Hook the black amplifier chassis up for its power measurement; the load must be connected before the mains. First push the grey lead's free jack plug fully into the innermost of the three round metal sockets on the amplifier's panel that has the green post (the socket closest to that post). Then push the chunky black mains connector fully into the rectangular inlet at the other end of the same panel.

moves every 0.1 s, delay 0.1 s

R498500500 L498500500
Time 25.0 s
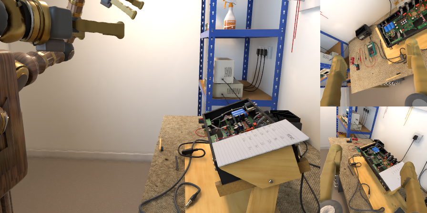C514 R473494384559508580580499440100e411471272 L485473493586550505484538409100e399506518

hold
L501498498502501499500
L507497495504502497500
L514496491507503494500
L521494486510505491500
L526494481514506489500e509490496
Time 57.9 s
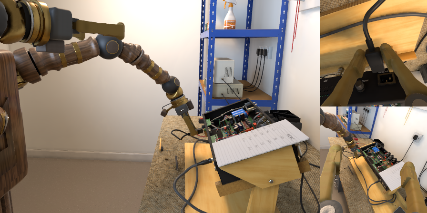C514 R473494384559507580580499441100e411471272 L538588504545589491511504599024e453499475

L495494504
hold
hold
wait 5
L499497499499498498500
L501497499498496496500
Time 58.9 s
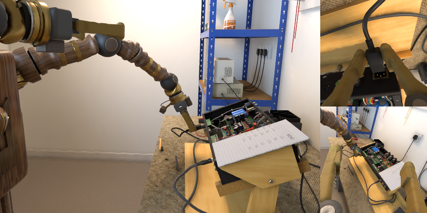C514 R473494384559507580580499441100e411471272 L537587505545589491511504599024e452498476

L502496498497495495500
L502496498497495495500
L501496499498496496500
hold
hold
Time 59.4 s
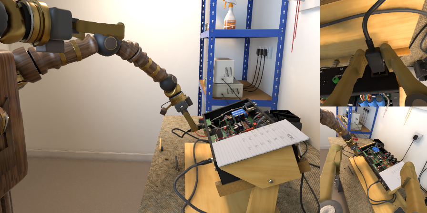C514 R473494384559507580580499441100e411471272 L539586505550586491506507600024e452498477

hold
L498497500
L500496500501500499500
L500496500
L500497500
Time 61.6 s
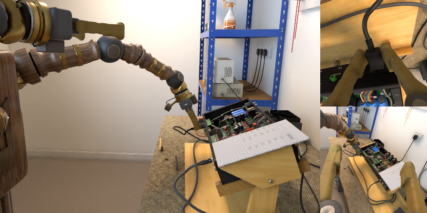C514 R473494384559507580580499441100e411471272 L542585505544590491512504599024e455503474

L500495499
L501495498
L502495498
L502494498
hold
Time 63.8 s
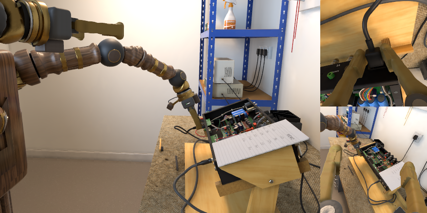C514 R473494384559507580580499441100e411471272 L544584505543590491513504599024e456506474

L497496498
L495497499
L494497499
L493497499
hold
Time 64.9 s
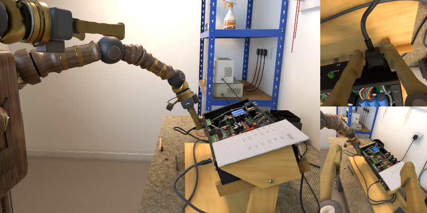C514 R473494384559507580580499441100e411471272 L544584505545589491512504599040e455504474

hold
L492496500
L487492501500500500510
L479486503501499499500
L471481504501499499521
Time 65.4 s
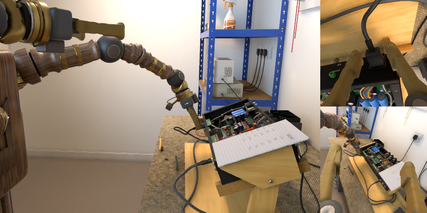C514 R473494384559507580580499441100e411471272 L542583505545589491513504599043e454500474

L462476505502499498500
L455474505502499497508
L451474505502499497500
L451475504502499497500e478468503
L458480504501499498500e483478501
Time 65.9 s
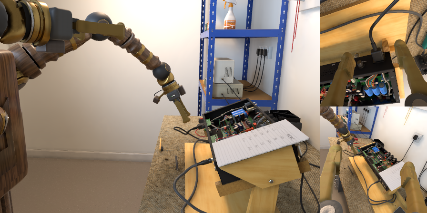C514 R473494384559507580580499441100e411471272 L529574507548587493511501599069e444483477

L468484503501499498500e491487498
L480491503
hold
hold
hold
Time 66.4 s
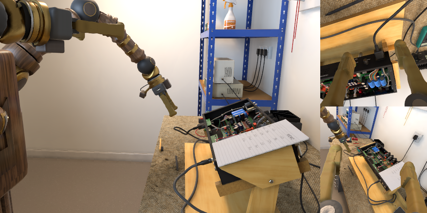C514 R473494384559507580580499441100e411471272 L517569508551586495510500599069e434473480

L497498500
hold
hold
hold
hold
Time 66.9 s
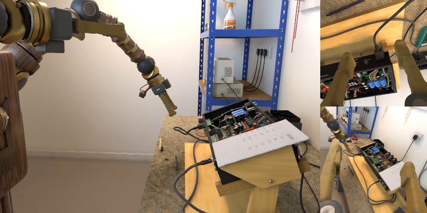C514 R473494384559507580580499441100e411471272 L517569508550586495510500599069e434472480

hold
hold
hold
hold
hold
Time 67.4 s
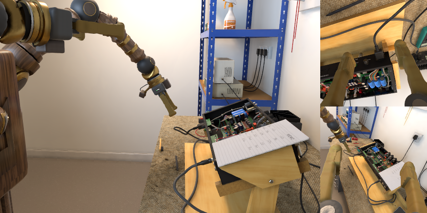C514 R473494384559507580580499441100e411471272 L517569508550586495510500599069e434472480

done
